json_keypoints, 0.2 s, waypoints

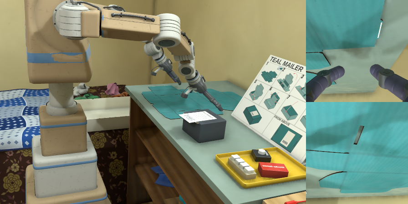R 615 -135 855, 59 21 -78, -22 97 10, 126, tips 0 -101 127, 0 102 129. L 623 194 852, 64 0 -77, 0 100 0, 35, tips 0 26 146, 0 -25 147. Base. Camera -111 -1331 1336, 35 87 -34, 94 -35 5
{"right": {"points": [544.2, -160.1, 948.2, 631.1, -205.9, 847.8, 599.2, -64.0, 861.8], "thumb": [0.0, -100.5, 126.7], "index": [0.0, 102.4, 128.8]}, "left": {"points": [545.7, 194.5, 944.5, 622.7, 221.8, 852.4, 622.6, 167.1, 852.4], "thumb": [0.0, 26.3, 146.2], "index": [0.0, -25.0, 146.6]}, "base": [0.0, 0.0, 0.000]}

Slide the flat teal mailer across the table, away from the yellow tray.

{"right": {"points": [547.5, -155.7, 925.8, 634.3, -205.2, 827.0, 608.9, -62.0, 841.0], "thumb": [0.0, -102.2, 126.4], "index": [0.0, 102.8, 128.5]}, "left": {"points": [547.3, 195.0, 930.1, 624.6, 222.3, 838.3, 624.4, 167.4, 838.3], "thumb": [0.0, 26.0, 146.3], "index": [0.0, -25.5, 146.3]}}
